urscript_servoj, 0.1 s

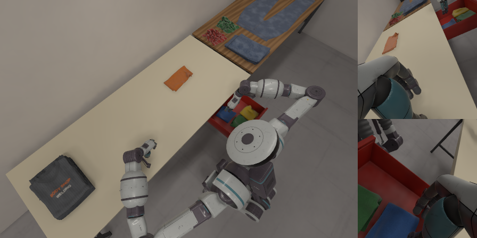R joints 107 105 -84 133 106 -63 -69, 413 -447 805, 10 -23 -97, 2 97 -23, 38, tips 21 29 153, 30 87 155, 6 87 154. L joints 137 79 -96 118 116 -63 -38, 601 307 935, 0 0 -100, -30 96 0, 44, tips 21 -26 153, 30 -90 154, 6 -90 154. Torso joints 302. Base. Camera 249 443 2178, 27 -33 -90, -74 -68 2
servoj([1.8638, 1.8289, -1.4612, 2.3144, 1.8468, -1.1039, -1.2127]) # right
rq_move(174) # right
set_thumb([0.021, 0.029, 0.153]) # right
set_index([0.030, 0.087, 0.155]) # right
set_middle([0.006, 0.087, 0.154]) # right
servoj([2.3834, 1.3703, -1.6838, 2.0518, 2.0294, -1.1025, -0.6703]) # left
rq_move(160) # left
set_thumb([0.021, -0.026, 0.153]) # left
set_index([0.030, -0.090, 0.154]) # left
set_middle([0.006, -0.090, 0.154]) # left
set_torso([0.302])
set_base([0.000, 0.000, 0.0000])

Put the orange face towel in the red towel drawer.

servoj([1.8900, 1.8308, -1.3894, 2.2411, 1.9835, -1.2239, -1.2640]) # right
rq_move(167) # right
set_thumb([0.022, 0.027, 0.153]) # right
set_index([0.030, 0.089, 0.155]) # right
set_middle([0.006, 0.089, 0.154]) # right
servoj([2.3837, 1.3697, -1.6838, 2.0519, 2.0284, -1.1029, -0.6692]) # left
set_thumb([0.022, -0.025, 0.153]) # left
set_base([0.000, 0.000, 0.0001])
